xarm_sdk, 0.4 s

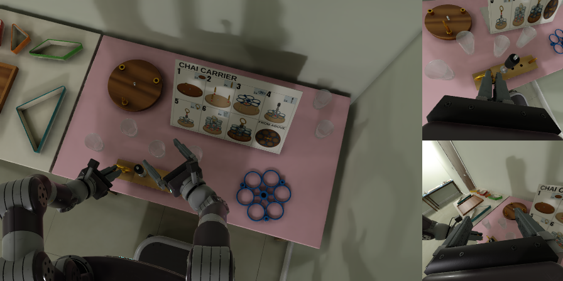R 445 53 376, 52 80 -29, 80 -58 -16, 94. L 389 223 158, 58 -32 -75, -48 -88 0, 11. Base. Camera 242 -149 1510, 24 7 -97, 27 -96 0
right.set_servo_cartesian([445.1, 52.5, 375.6, -150.6, -70.4, 26.1])
right.set_gripper_position(850)
left.set_servo_cartesian([388.7, 222.9, 158.2, 179.7, -41.5, -28.2])
left.set_gripper_position(95)
base.move(0.0, 0.0, 0.0)

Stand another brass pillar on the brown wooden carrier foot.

right.set_servo_cartesian([445.3, 53.0, 375.5, -150.7, -70.4, 26.2])
left.set_servo_cartesian([419.6, 290.5, 180.5, 180.1, -41.5, -18.8])
left.set_gripper_position(0)
base.move(0.0, 0.1, 0.0)
